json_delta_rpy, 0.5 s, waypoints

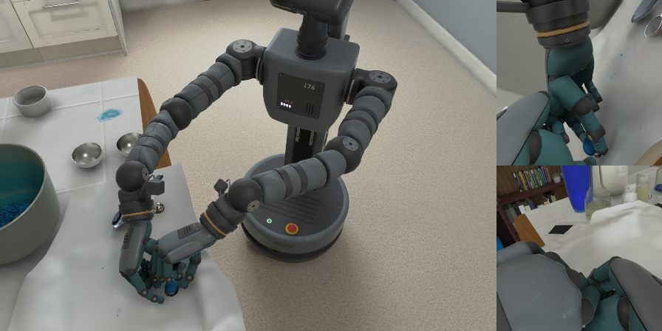R 698 -78 20, 12 70 -70, 98 -18 -1, 22, tips 15 21 124, 15 73 126, 6 43 74, -10 40 66, -21 39 60. L 693 -70 35, 57 2 -82, -48 82 -31, 20, tips 15 -22 124, 15 -71 125, 6 -43 74, -10 -40 66, -21 -39 60. Camera 914 183 741, -59 -25 -77, -38 92 0

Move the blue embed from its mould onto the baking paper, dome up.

{"right": {"position": {"x": -0.7, "y": -0.1, "z": -5.1}, "grip": 0.09, "thumb": {"thumb_x": -0.1, "thumb_y": 8.9, "thumb_z": 0.2}, "index": {"index_x": 0.2, "index_y": -10.5, "index_z": 0.0}, "middle": {"middle_x": -0.2, "middle_y": 0.1, "middle_z": -0.4}, "ring": {"ring_x": -0.2, "ring_y": -0.1, "ring_z": 0.3}, "little": {"little_x": 0.3, "little_y": -0.4, "little_z": -0.2}}, "left": {"position": {"x": -0.3, "y": -0.2, "z": -9.9}, "grip": 0.08, "thumb": {"thumb_x": -0.3, "thumb_y": -9.0, "thumb_z": 0.0}, "index": {"index_x": -0.1, "index_y": 8.5, "index_z": 0.1}, "middle": {"middle_x": 0.0, "middle_y": 0.0, "middle_z": 0.5}, "ring": {"ring_x": 0.0, "ring_y": 0.0, "ring_z": 0.1}, "little": {"little_x": 0.2, "little_y": 0.0, "little_z": 0.1}}}
